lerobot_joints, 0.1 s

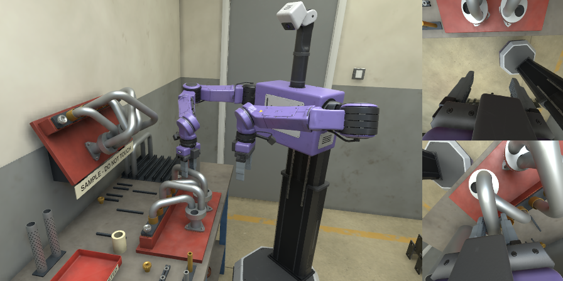R joints 92 45 79 104 -62 -96 -15, 491 -162 975, 0 0 -100, 98 22 0, 36. L joints 109 35 75 117 -49 -96 48, 404 71 1051, 0 0 -100, -87 -50 0, 81. Torso joints 822. Base. Camera 1061 717 1523, -57 -74 -36, -79 61 2
{"right_j1.pos": 92.2, "right_j2.pos": 44.8, "right_j3.pos": 78.8, "right_j4.pos": 103.9, "right_j5.pos": -61.5, "right_j6.pos": -96.1, "right_j7.pos": -14.7, "right_grip.pos": 39, "left_j1.pos": 108.9, "left_j2.pos": 35.3, "left_j3.pos": 75.3, "left_j4.pos": 117.1, "left_j5.pos": -48.7, "left_j6.pos": -95.8, "left_j7.pos": 47.8, "left_grip.pos": 86, "t1.pos": 821.8, "forward.pos": 0.0, "left.pos": 0.0, "turn_left.pos": 0.0}

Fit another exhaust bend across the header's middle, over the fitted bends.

{"right_j1.pos": 93.6, "right_j2.pos": 45.0, "right_j3.pos": 79.1, "right_j4.pos": 104.2, "right_j5.pos": -59.7, "right_j6.pos": -97.4, "right_j7.pos": -14.2, "right_grip.pos": 39, "left_j1.pos": 108.9, "left_j2.pos": 35.3, "left_j3.pos": 75.3, "left_j4.pos": 117.2, "left_j5.pos": -48.7, "left_j6.pos": -95.8, "left_j7.pos": 47.8, "left_grip.pos": 86, "t1.pos": 821.9, "forward.pos": 0.0, "left.pos": 0.0, "turn_left.pos": 0.0}
